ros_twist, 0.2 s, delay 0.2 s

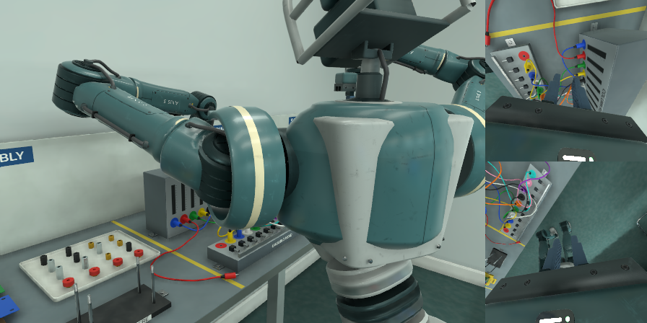R 339 -233 367, -1 0 -100, -15 -99 0, 21. L 470 169 200, 24 -2 -97, 96 12 24, 23. Base. Camera -403 378 450, 91 -35 -22, -36 -93 1

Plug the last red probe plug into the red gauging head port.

right_twist: {linear: {x: 0.000, y: 0.000, z: 0.000}, angular: {x: 0.00, y: 0.00, z: 0.00}}
right_gripper: {position: 0.021}
left_twist: {linear: {x: -0.126, y: -0.012, z: -0.009}, angular: {x: -0.55, y: 0.39, z: 1.42}}
left_gripper: {position: 0.023}
cmd_vel: {linear: {x: 0.000, y: 0.000}, angular: {z: 0.00}}
